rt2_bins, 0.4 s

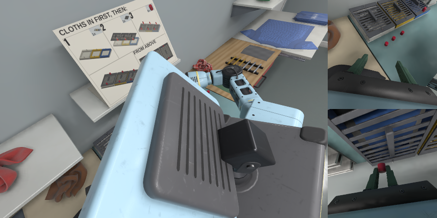R 642 -389 103, 65 -12 -75, 18 98 0, 21. L 425 213 154, 40 -52 -75, -79 -61 1, 79. Base. Camera 130 160 821, 44 -48 -76, -80 -59 -9

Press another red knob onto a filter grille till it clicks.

0 154 143 119 127 129 133 229 128 128 128 128 128 128 71 128 128 128
